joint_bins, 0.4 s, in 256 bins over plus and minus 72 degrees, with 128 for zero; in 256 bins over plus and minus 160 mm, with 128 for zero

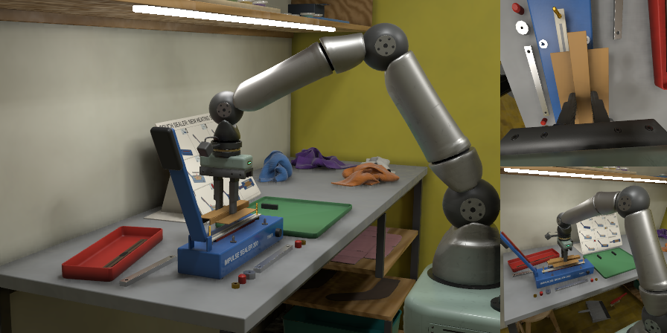R joints -10 25 7 93 -3 62 -71, 550 144 108, 0 0 -100, 100 0 0, 23. Torso joints 387. Camera -116 1472 452, 41 -90 -17, -91 -42 1

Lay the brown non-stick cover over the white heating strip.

127 124 129 136 128 124 130 0 128
